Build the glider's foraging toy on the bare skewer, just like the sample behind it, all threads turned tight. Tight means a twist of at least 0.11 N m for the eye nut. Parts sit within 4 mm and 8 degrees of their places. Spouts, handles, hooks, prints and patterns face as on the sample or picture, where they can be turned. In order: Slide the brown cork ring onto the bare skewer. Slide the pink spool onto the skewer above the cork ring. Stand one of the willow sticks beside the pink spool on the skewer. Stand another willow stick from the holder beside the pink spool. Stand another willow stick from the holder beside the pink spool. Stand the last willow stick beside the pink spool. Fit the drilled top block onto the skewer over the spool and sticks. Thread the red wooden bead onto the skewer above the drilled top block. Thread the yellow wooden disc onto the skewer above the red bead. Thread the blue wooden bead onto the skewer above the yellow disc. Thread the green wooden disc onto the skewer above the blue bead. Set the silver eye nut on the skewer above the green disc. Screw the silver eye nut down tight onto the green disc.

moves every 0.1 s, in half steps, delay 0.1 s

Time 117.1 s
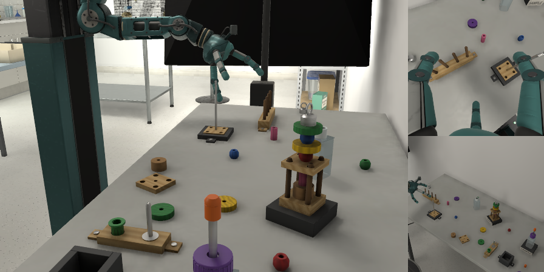C519 R522559549543573448410529466148t500416653i573542653m427542653e415513576

hold
R499498498499500502500t500506500i495497500m505497500
R499498496499498504500t500512500i490494500m510494500
R499494489497494510500t500511500i490494500m510494500
R498490485495490515500t500509500i491495500m509495500
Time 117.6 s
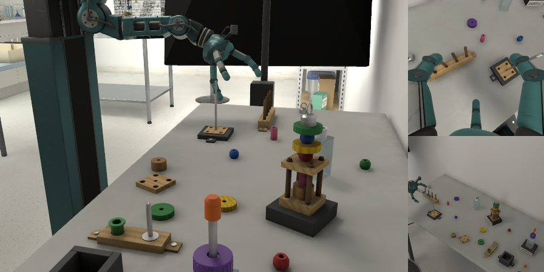C519 R521558548542574448410527465134t500425653i565538653m435538653e415513576

R496484478492488520500t500506500i491495500m509495500
R494482473490484524500t500505500i491495500m509495500
R495482469490482526500t500505500i491495500m509495500
R497480470489480528500t500507500i491495500m509495500
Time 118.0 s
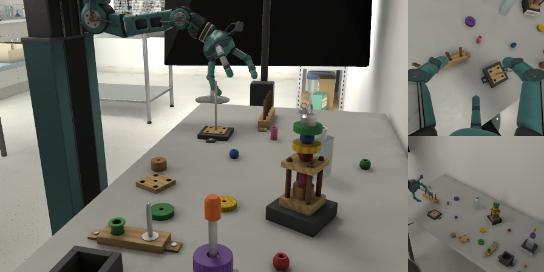C519 R520555543536577447411511455112t500433653i554531653m446531653e418514577

R496482474490482526500t500508500i491495500m509495500
R495484475493486523500t500508500i490494500m510494500
R495488482495490517500t500508500i490494500m510494500
R498492487496494511500t500508500i490494500m510494500
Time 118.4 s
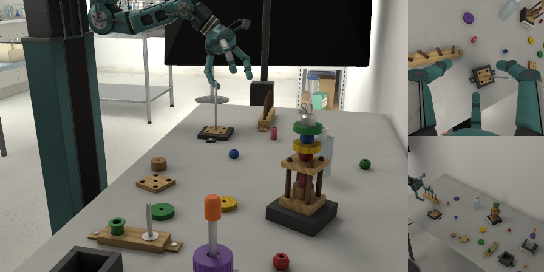C519 R519552538529579446417493445089t500443653i543525653m457525653e424514577

R498496493498498508500t500508500i489494500m511494500
Rt500509500i495497500m505497500
Rt500512500i495497500m505497500
Rt500512500
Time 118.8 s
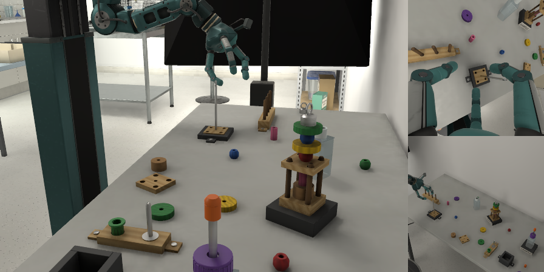C519 R519551537526580446418488444066t500453653i534519653m466519653e427514576

Rt500505499i491495498m509495498
Ri499500500m501500500
Rt500502500 B500500495
B500500484
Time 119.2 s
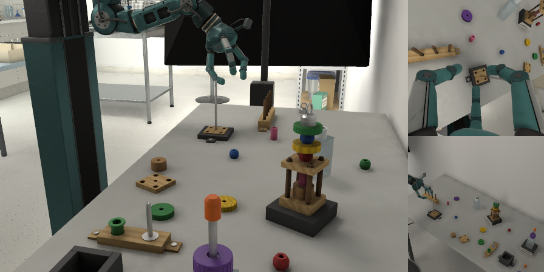C519 R519551537526580446418489444054t500461652i529517652m471517652e427514576

Ri502501500m498501500 B500500469
B500500454
B500500442
R499500498 B500500432
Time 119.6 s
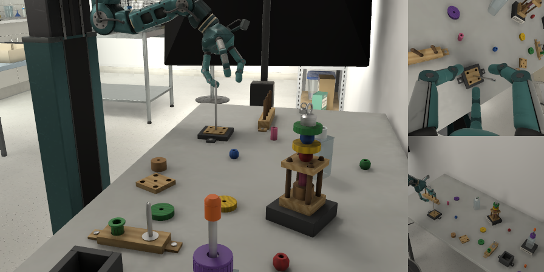C519 R514551526520580443413488452056t500464653i531518653m469518653e426514575

B500500426
B500500422
B500500422
B500500426
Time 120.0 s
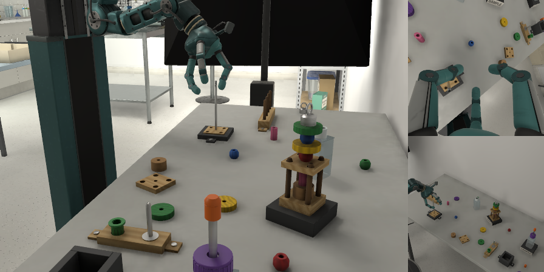C519 R500551505508580440405488472056t500464653i531518653m469518653e425514572

B500500432
B500500440
B500500451
B500500465
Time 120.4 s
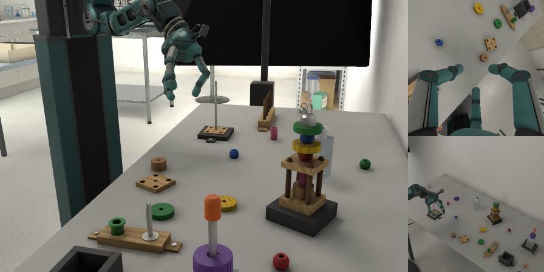C519 R483551490497580440401489490056t500464653i531518653m469518653e422514569

R502500501 B500500480
B504500494
R504500501 B515500501
B528500502
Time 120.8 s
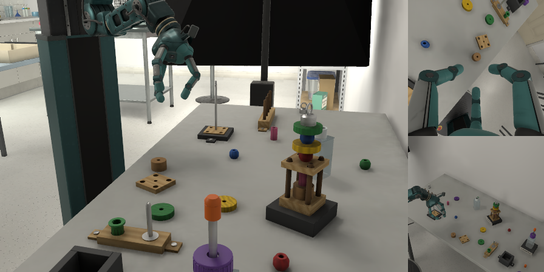C519 R479551486494580440401489495056t500464653i531518653m469518653e422514568

R506504495 B534500501
B528500500
hold
hold
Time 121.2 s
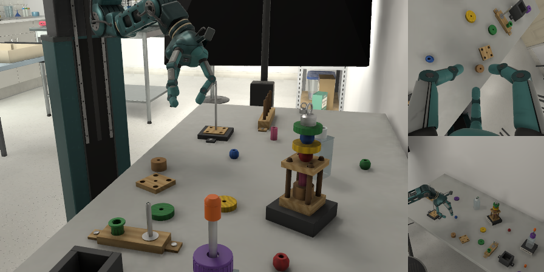C519 R489552476493580441401488495056t500464653i531518653m469518653e429514559

hold
hold
hold
hold
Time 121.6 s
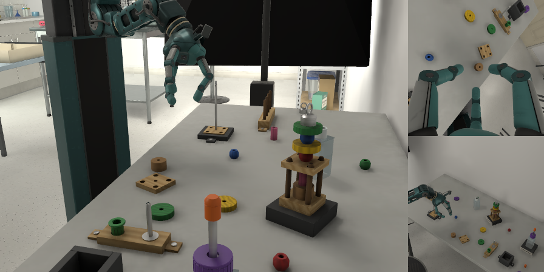C519 R486551479494580440401489495056t500464653i531518653m469518653e430514559

hold
hold
hold
hold
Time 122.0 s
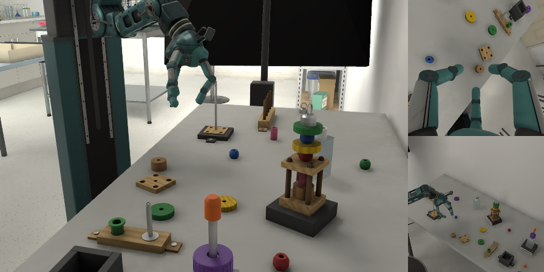C519 R488552477494580440401488495056t500464653i531518653m469518653e430514559

R496504499501498502500
R497512491502494507500
R491520487502486515500
R484526485502480521500
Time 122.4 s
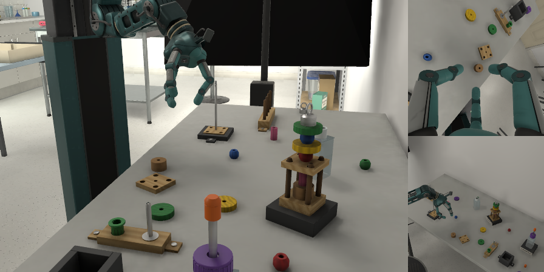C519 R487553476493580441401485492056t500464653i531518653m469518653e430514559

R478532483503476526500
R477536480504474528500
R477538480506474529500
R478540476506474529500
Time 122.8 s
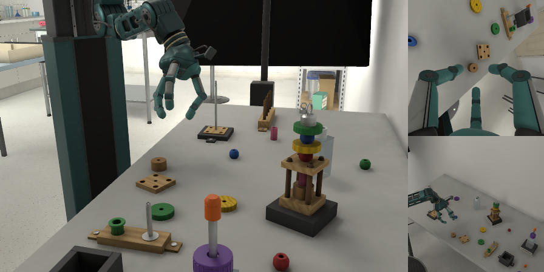C519 R482560473488580441409468475056t500464653i531518653m469518653e433514555

R480544477504476526500
R482546478502480521500
R486542485502488513500
R491532489
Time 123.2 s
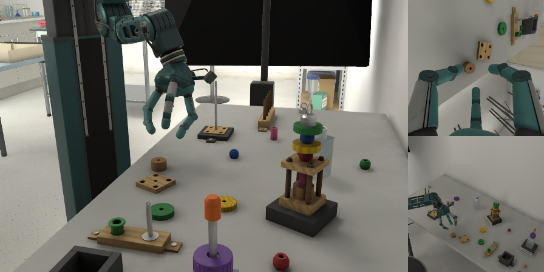C519 R478569468484579441421454460056t500464653i531518653m469518653e436514551

R497518495
R501506498500500500500
hold
hold
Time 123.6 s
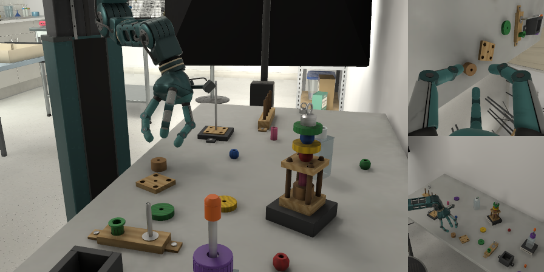C519 R477572467483579441422453459056t500464653i531518653m469518653e437514549

R498510493
R496522484
R494532477
R493534475
R492532477
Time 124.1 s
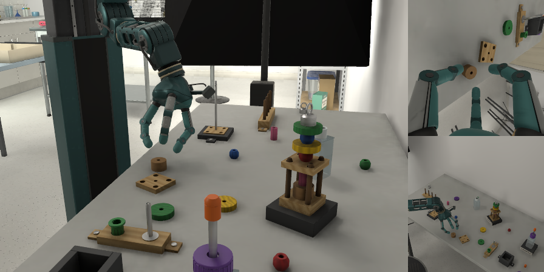C519 R477576464483579441422453459056t500464653i531518653m469518653e438514547

R495524482
R497514491
hold
hold
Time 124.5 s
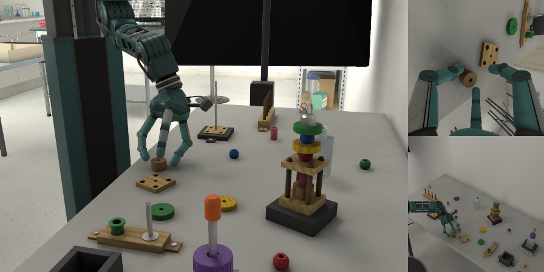C519 R475581461483579441422453459056t500464653i531518653m469518653e439513544

hold
R500502500
R500504500
hold
hold
